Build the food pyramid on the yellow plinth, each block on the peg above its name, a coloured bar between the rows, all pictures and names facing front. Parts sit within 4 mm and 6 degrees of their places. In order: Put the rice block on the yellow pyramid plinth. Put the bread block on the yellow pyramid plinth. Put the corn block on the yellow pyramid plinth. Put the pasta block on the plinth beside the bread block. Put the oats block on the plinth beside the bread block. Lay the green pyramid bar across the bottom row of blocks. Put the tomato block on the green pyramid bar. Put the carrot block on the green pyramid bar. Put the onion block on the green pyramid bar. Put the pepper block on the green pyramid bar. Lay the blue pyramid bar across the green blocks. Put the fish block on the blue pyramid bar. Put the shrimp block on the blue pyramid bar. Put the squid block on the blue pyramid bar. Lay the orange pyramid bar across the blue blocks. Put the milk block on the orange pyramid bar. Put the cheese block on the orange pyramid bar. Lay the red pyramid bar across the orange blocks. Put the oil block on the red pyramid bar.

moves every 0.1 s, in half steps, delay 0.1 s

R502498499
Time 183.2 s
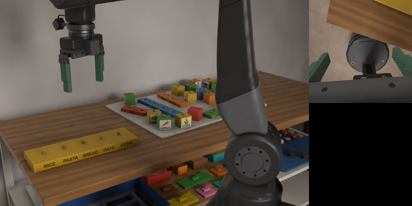C519 R454567474500600500553500585110e533483432

R502494499
R502480499e500482500
R502464499e500464500
R502452499e500456500
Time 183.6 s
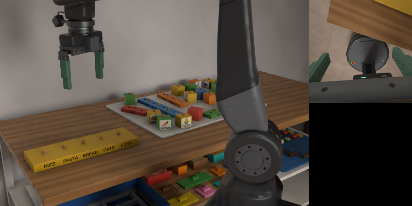C519 R454564473500600500553500585110e533481432

R503450501e502458499
R503454501e500460500
R502464499e498460501
R500478500e496464501
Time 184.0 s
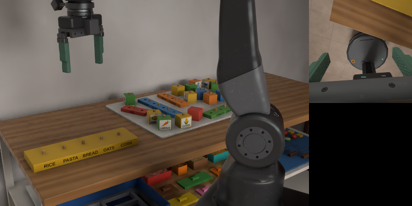C519 R454553474500600500553500585110e533472432

hold
hold
hold
hold
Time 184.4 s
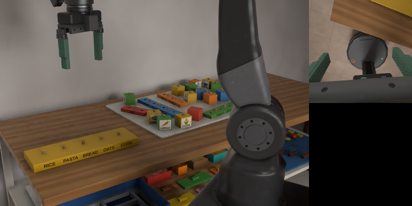C519 R454552474500600500553500585110e532467432

hold
R502498499 B500499500
B500494498
B499488495
B499481493
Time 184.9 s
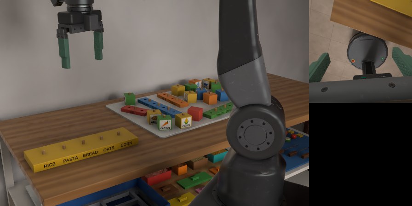C519 R454552474500600500553500585110e533467433

B498474490
B498467488
B497461486
B497456484
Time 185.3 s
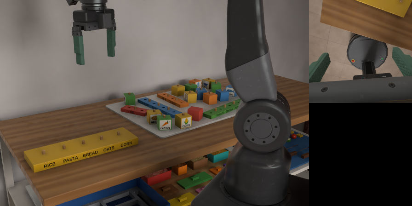C519 R463552486500600500555500583110e540467443

B497451482
B496447480
B495442478
B495438477
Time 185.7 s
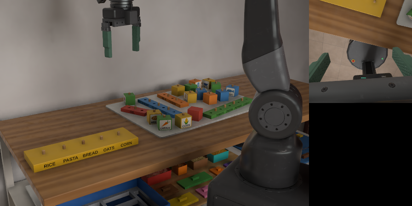C519 R479552509500600500560500580110e554467461

B495435476
B495433475
B495431474
B494430473
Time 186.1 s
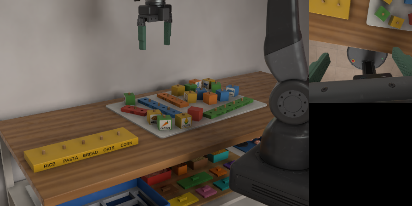C519 R504552539500600500566500575110e575467485

B494429473
B494429474
B495430474
B495431474
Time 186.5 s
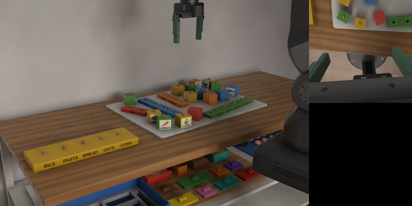C519 R533552569500600500572500570110e600467509

B495433475
B495436476
B495439477
B495443479
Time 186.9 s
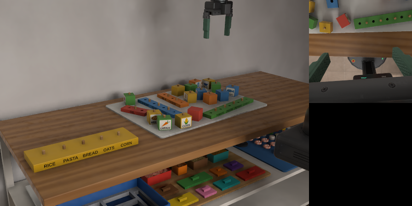C519 R563552595500600500577500564110e625467531

B496448481
B497453482
B497458484
B497463486
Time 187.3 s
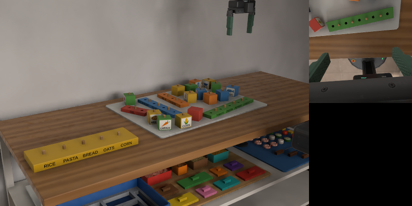C519 R589552614500600500581500559110e646467546

B498469489
B499476491
B499483493
B499489496
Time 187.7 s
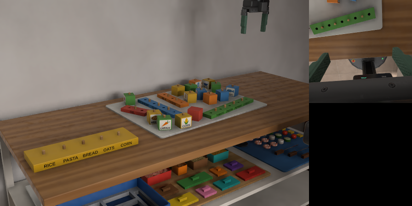C519 R604552624500600500583500556110e659467554

hold
hold
hold
hold
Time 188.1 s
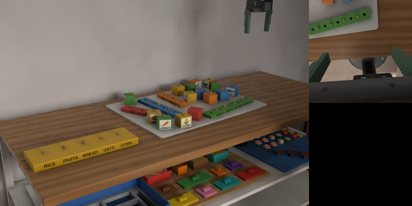C519 R607552626500600500583500556110e661467556

hold
R481508479501498502500
R459518455501496502500
R439528432503492501500
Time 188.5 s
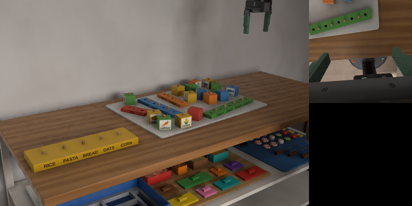C519 R605552624500600500583500556110e661467555

R425534422504488502500
R420538414505488504500
R420538414505488504500
R418536415503486505500
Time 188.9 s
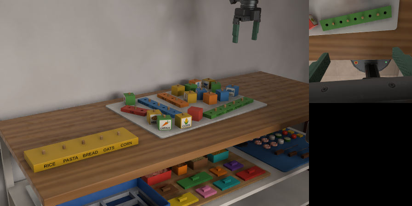C519 R589560608498600503578499562110e657468552

R418536415504484507500
R417538413504484507500
R417538413504484507500
R417538416504484507500
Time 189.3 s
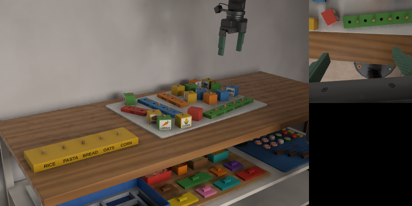C519 R571568589495600507571499571110e649469548

R418536415504482507500
R418536415503482508500
R415536414503482508500
R417538416504484507500
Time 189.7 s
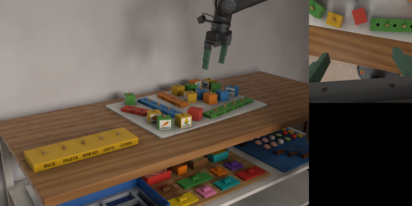C519 R552577570489599509561499579110e637474543

R417538416503484508500
R418536415503482508500
R418536415504482509500
R415536414504482509500
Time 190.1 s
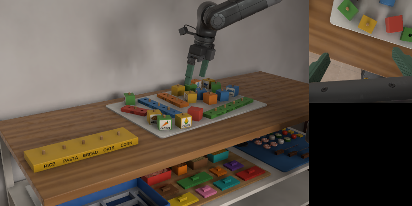C519 R534585551484598510550499586110e622481535

R415536414503484508500
R418536415503484508500
R417536416501484509500
R417536416501484509500
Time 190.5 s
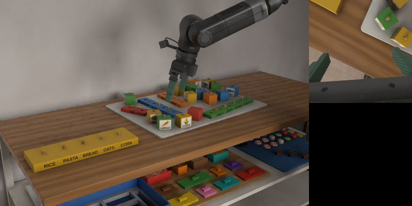C519 R515594532477597511539499592110e609492526

R417536416502484506500
R417536413502486506500
R418536415500486507500
R421534420500486507500
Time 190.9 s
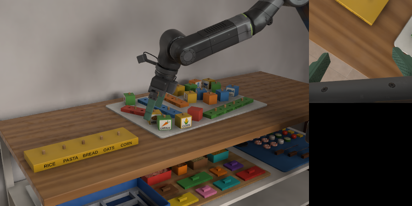C519 R496602513472596509528499596110e597507516

R426532427500490507500
R443526442501492504500
R459516460501494504500
R480506480
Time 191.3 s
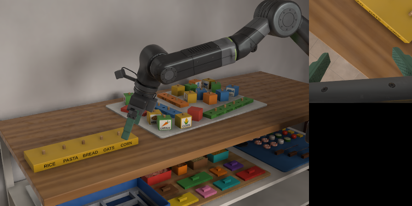C519 R481610496468594507520500598110e587527507

R495500496
hold
hold
hold
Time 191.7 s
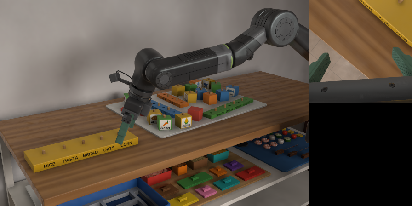C519 R478611494466594507519500598110e585531505

hold
hold
R504496502
hold
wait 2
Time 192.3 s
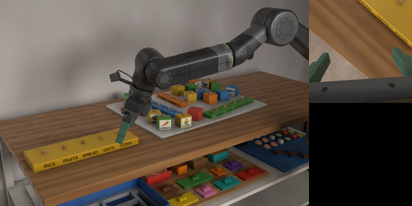C519 R478610494466594507519500598110e586531506

R510490522500514500500
R519482547501530502500
R527474566502548506500
R530472576503564508500
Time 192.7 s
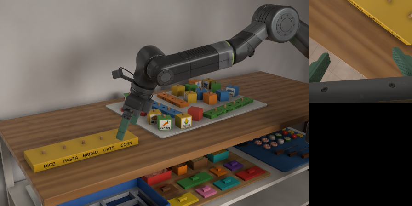C519 R479609499467594511530500595110e587527507

R531472577504572507500
R532474575506574506500
R533474572508574505500
R533474572508574505500
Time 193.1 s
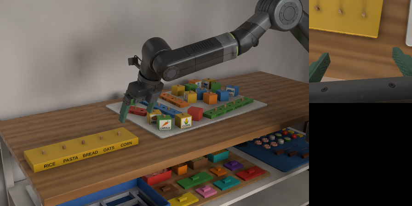C519 R486603515472591530574500568110e589521511

R534474571508574505500
R537472571508572502500
R537472571507570500500
R535474568507564500500
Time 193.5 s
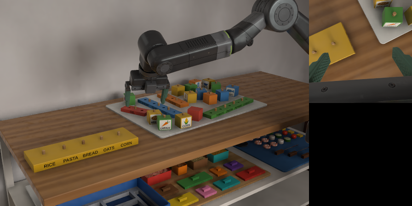C519 R493597531492589545598500518110e587523514

R531478559507546500500
R524482544504526499500
R514488525502512499500
hold
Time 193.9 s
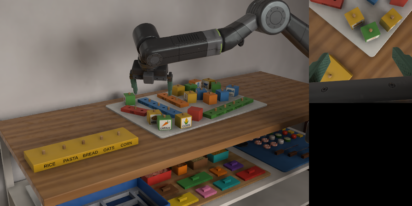C519 R499593544509587549598500482110e584524520

hold
hold
hold
hold
R504498499
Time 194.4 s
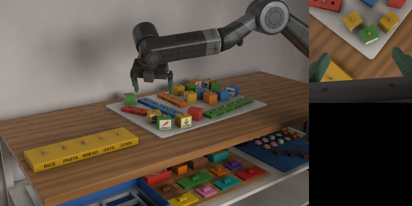C519 R500592545510587549598500480110e584525520

hold
hold
hold
R516502528498498501460
R530506561497494502460
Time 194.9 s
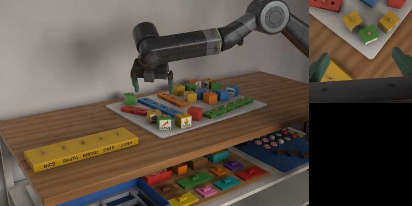C519 R500592545510587549598500480110e584525520

R543508591494490502460
R550512606491488501500
R555514614488486500463
R555516614488484500500
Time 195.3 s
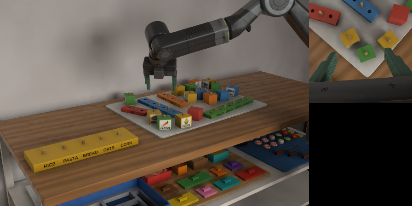C519 R508595563506589546599500487072e591511531

R555516614488482500500
R555514614488482500500
R555514614488482500500
R554514613488482500500
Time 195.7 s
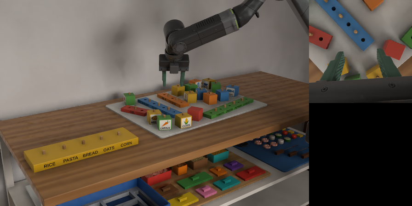C519 R520599588500593538600500501056e598501546

R554514613487480499500
R557512613487480499500
R557514613487480499500
R556514612486480497500
